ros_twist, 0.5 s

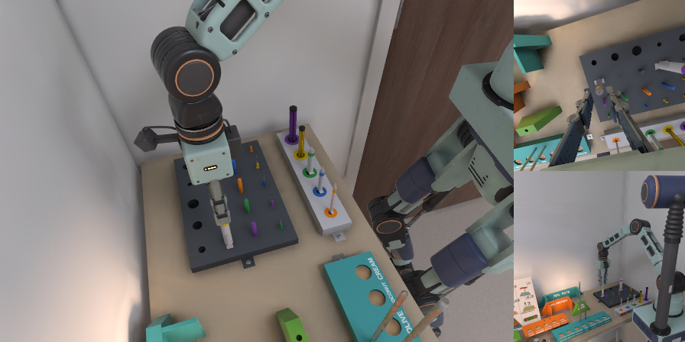R 602 109 125, 0 0 -100, 18 -98 0, 28. Base. Camera 538 466 608, -1 -67 -75, -99 9 -6

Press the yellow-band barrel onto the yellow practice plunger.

twist: {linear: {x: 0.001, y: 0.001, z: -0.127}, angular: {x: 0.00, y: 0.00, z: 0.00}}
gripper: {position: 0.028}
cmd_vel: {linear: {x: 0.000, y: 0.000}, angular: {z: 0.000}}
